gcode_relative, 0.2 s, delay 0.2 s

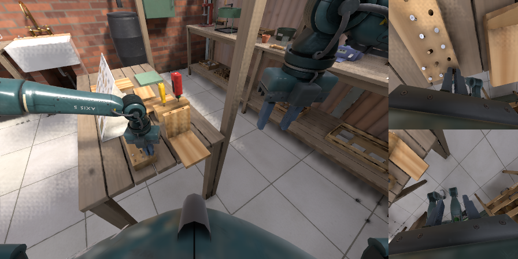R 358 -185 282, -1 1 -100, -1 -100 -1, 45. L 444 174 58, -1 -1 -100, 0 -100 1, 7. Base. Head 0 44. Camera 111 0 501, 72 0 -69, 0 -100 0

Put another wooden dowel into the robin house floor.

T2 G91 G1 X0.0 Y0.0 Z8.9 A0.0 B0.0 C0.0 S0.0
